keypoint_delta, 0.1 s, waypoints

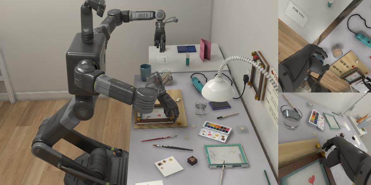R 113 1063 1453, 0 100 0, 66 0 -75, 33, tips 15 23 124, 24 71 126, 6 70 125, -10 40 65, -21 39 59. L 98 916 2006, -12 47 -88, -6 -88 -46, 23, tips 15 -27 124, 24 -66 125, 6 -66 125, -10 -40 66, -21 -39 59. Base. Camera 1117, -3 53 85, 100 5 0

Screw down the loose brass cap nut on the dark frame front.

R500492498480500476521500527t500500500i500501500m500501500r500500500l500500500 L499500500502496498502504502t500500500m500500500r500500499l499500499 B500500500
